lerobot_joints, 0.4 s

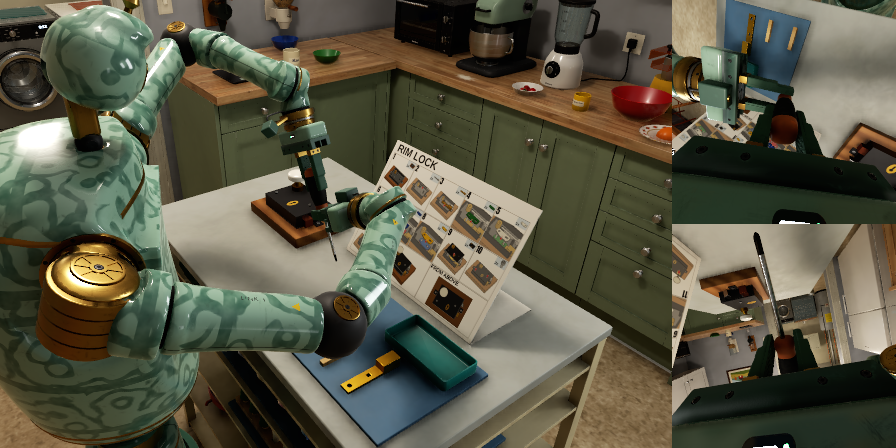R joints 74 4 -71 69 -80 74 -86, 435 173 212, -38 83 -41, -91 -41 0, 26. L joints -42 123 53 120 135 -66 -86, 426 197 266, 17 -39 -90, -38 82 -43, 28. Torso joints 386. Base. Camera 188 -811 797, 23 82 -52, 96 -27 0
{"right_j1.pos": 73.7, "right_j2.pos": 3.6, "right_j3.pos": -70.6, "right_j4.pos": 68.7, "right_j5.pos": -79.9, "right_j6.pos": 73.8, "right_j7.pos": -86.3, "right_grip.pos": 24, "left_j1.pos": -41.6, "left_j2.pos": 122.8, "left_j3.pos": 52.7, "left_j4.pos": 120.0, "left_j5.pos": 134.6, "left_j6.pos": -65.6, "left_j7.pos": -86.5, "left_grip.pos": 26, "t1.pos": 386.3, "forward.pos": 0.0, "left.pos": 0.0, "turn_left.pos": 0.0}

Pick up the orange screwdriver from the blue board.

{"right_j1.pos": 73.7, "right_j2.pos": 3.5, "right_j3.pos": -70.6, "right_j4.pos": 68.5, "right_j5.pos": -79.9, "right_j6.pos": 73.8, "right_j7.pos": -86.3, "right_grip.pos": 42, "left_j1.pos": -41.6, "left_j2.pos": 122.8, "left_j3.pos": 52.7, "left_j4.pos": 120.0, "left_j5.pos": 134.6, "left_j6.pos": -65.5, "left_j7.pos": -86.6, "left_grip.pos": 0, "t1.pos": 386.3, "forward.pos": 0.2, "left.pos": 0.1, "turn_left.pos": 0.0}
